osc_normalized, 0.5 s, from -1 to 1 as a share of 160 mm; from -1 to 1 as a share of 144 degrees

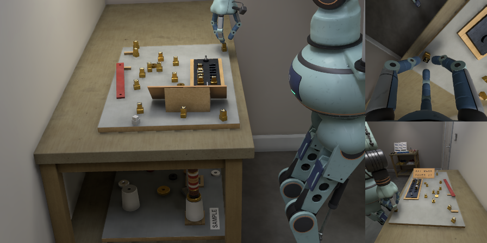R 305 -236 71, 1 0 -100, 98 21 1, 28, tips 0 -22 147, 19 11 147, -19 11 147. Base. Camera 390 1538 722, 4 -87 -49, -100 -2 -4

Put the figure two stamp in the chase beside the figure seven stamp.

[-0.001, 0.008, -0.067, 0.000, 0.000, 0.012, 0.61, 0.000, 0.000, 0.000, 0.000, 0.000, 0.000, 0.000, 0.000, 0.000, 0.000, 0.000, 0.000]
